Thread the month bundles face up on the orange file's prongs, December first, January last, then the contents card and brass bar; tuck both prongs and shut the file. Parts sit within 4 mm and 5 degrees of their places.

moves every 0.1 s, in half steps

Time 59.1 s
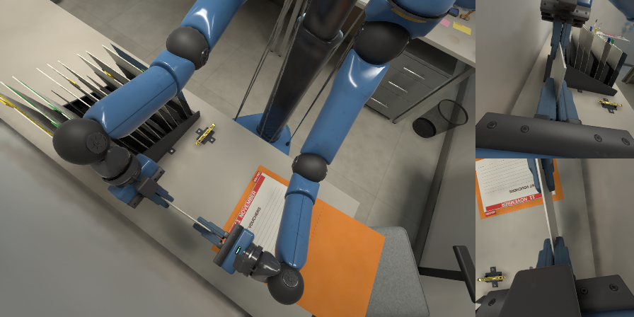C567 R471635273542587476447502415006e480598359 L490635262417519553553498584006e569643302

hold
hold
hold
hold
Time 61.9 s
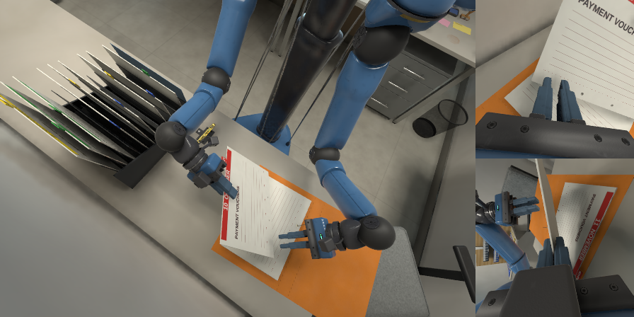C567 R514650281571547447439578487006e497649381 L549659251426567490490503599013e594664323

R528520504504524472500 L552530502496480482500
R525520502503524470500 L554528502496480482500
R524522499503522470500 L554526502496480481500
R522522497505522470500 L554524502496480481500
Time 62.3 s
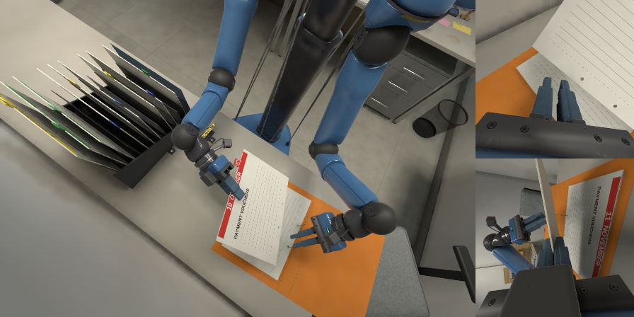C567 R519655281569533435456590499006e502658390 L561665252439575477475509596013e596667329

R521520495505524470500 L551524501496480482500
R519520494504522472500 L549522497496482482500
R521520491504520472500 L546520496496482484500
R518522488502518475500 L542518495496484484500
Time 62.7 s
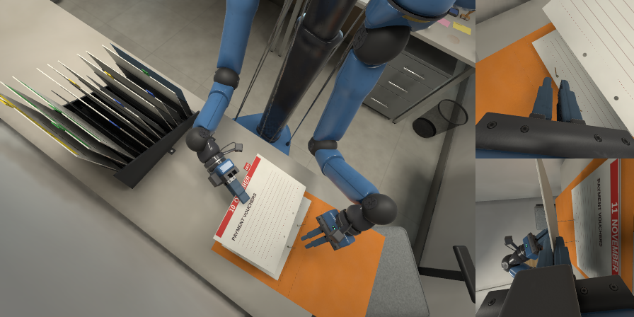C567 R523659279563521425477597508006e507663398 L572670251452581467463515592013e597669334

R520524487501514479500 L537516493497486486500
R522524487498508484500 L529512493497488488500
R522522489495502489500 L521510495498492490500
R513514493 L510506498499496494500
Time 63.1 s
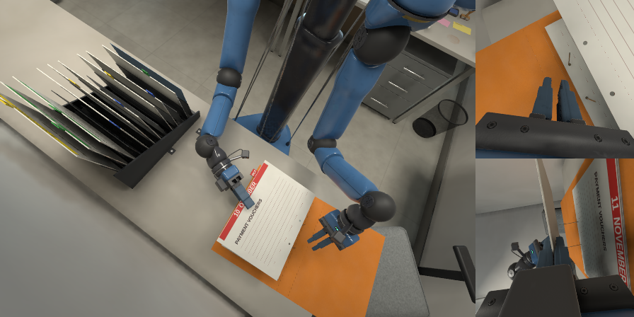C567 R528665276561513422488599507006e509664400 L578673249461584462458520588013e597669337

hold
L500498500
hold
R502498500
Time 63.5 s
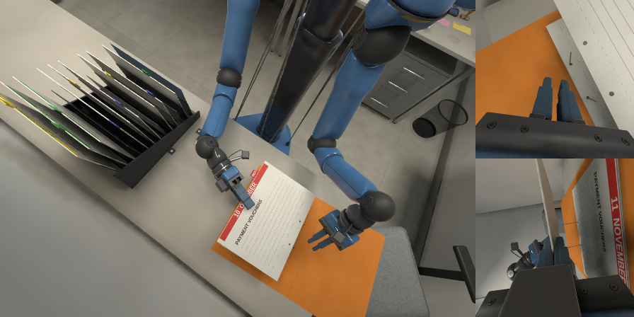C567 R528665276561513422488599507006e509664399 L578673249462584462458521588013e597670337

R515498493500498498500
R524498488499498496500
R522500489
R517502492
